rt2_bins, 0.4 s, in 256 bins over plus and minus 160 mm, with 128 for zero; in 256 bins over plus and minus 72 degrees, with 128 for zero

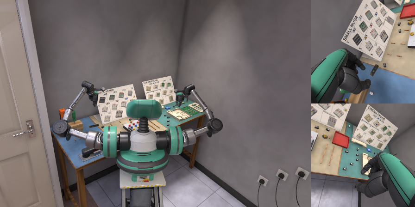R 472 -332 291, 2 1 -100, 98 18 2, 13, tips 15 28 124, 15 67 126, 7 44 74, -10 40 66, -21 39 59. L 472 329 293, 0 0 -100, -99 17 0, 15, tips 15 -26 124, 15 -68 125, 6 -44 74, -9 -40 66, -21 -39 60. Base. Camera -1005 148 1065, 88 -17 -45, -15 -99 8

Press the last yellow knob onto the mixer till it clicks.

0 128 128 128 128 128 128 221 128 128 128 128 128 128 128 128 128 128 128 128 128 128 128 128 128 128 128 128 128 217 128 128 128 128 128 128 128 128 128 128 128 128 128 128 128 129 126 131
